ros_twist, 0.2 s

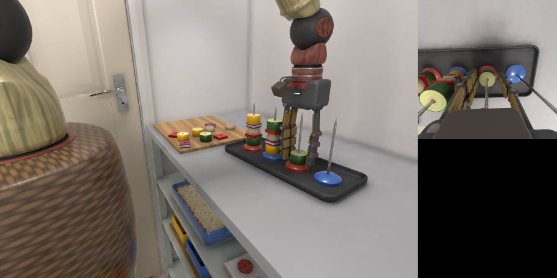R 517 -302 45, 1 0 -100, -25 -97 0, 52. Camera -20 -510 279, 69 65 -33, 68 -74 -3

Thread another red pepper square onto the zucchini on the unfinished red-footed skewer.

twist: {linear: {x: 0.003, y: -0.004, z: 0.110}, angular: {x: 0.00, y: 0.00, z: 0.00}}
gripper: {position: 0.052}
